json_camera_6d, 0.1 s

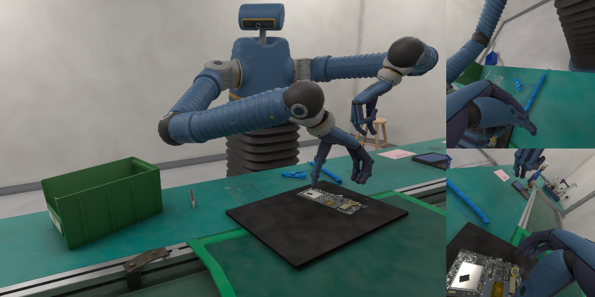R 284 81 708, 6 96 28, 98 -12 18, 100, tips 15 -16 141, 23 100 142, 6 99 142, -10 99 137. L 451 -55 865, 18 95 24, 97 -13 -22, 0, tips 17 -30 144, 15 -56 142, 6 -32 79, -9 -32 71. Camera 358, -5 -96 -28
{"right": {"position": [0.284, 0.081, 0.708], "rotation": [-0.209, -0.263, 0.942, 0.976, -0.118, 0.184], "gripper": 0.100, "thumb": [0.015, -0.016, 0.141], "index": [0.023, 0.100, 0.142], "middle": [0.006, 0.099, 0.142], "ring": [-0.010, 0.099, 0.137]}, "left": {"position": [0.451, -0.055, 0.865], "rotation": [0.175, -0.275, 0.945, 0.967, -0.130, -0.217], "gripper": 0.000, "thumb": [0.017, -0.030, 0.144], "index": [0.015, -0.056, 0.142], "middle": [0.006, -0.032, 0.079], "ring": [-0.009, -0.032, 0.071]}}

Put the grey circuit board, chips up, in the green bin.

{"right": {"position": [0.285, 0.104, 0.715], "rotation": [-0.210, -0.263, 0.942, 0.976, -0.118, 0.184], "gripper": 0.095, "thumb": [0.015, -0.014, 0.141], "index": [0.023, 0.098, 0.142], "middle": [0.006, 0.097, 0.142], "ring": [-0.010, 0.098, 0.137]}, "left": {"position": [0.451, -0.055, 0.865], "rotation": [0.175, -0.276, 0.945, 0.967, -0.130, -0.217], "gripper": 0.002, "thumb": [0.015, -0.026, 0.144], "index": [0.015, -0.056, 0.142], "middle": [0.006, -0.034, 0.080], "ring": [-0.009, -0.031, 0.070]}}
